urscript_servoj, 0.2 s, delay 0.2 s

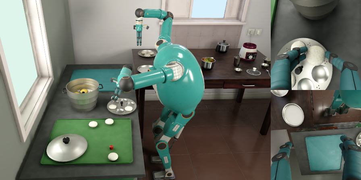R joints 74 134 -26 127 -43 99 122, 245 -365 331, 0 0 -100, 0 100 0, 126, tips 0 -75 146, 12 74 147, -12 74 147. L joints 95 50 -80 126 -121 92 10, 443 98 60, 41 11 -91, 4 -99 -10, 48, tips 0 33 145, 12 -30 146, -12 -34 147. Torso joints 444. Base. Camera 369 1680 1046, -4 -86 -51, -100 4 2
servoj([1.2983, 2.3334, -0.4583, 2.2184, -0.7426, 1.7198, 2.1269]) # right
rq_move(0) # right
set_thumb([0.000, -0.075, 0.146]) # right
set_index([0.012, 0.074, 0.147]) # right
set_middle([-0.012, 0.074, 0.147]) # right
servoj([1.6666, 0.8687, -1.4014, 2.2001, -2.1097, 1.6026, 0.1732]) # left
rq_move(159) # left
set_thumb([0.000, 0.033, 0.145]) # left
set_index([0.012, -0.030, 0.146]) # left
set_middle([-0.012, -0.034, 0.147]) # left
set_torso([0.444])
set_base([0.000, 0.000, 0.0000])

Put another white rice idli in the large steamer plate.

servoj([1.2960, 2.3314, -0.4584, 2.2193, -0.7440, 1.7187, 2.1282]) # right
servoj([1.6265, 0.8528, -1.4569, 2.1752, -2.1812, 1.5599, 0.1846]) # left
rq_move(190) # left
set_thumb([0.000, 0.030, 0.145]) # left
set_index([0.012, -0.031, 0.146]) # left
set_middle([-0.012, -0.031, 0.146]) # left
set_base([0.000, 0.000, 0.0003])
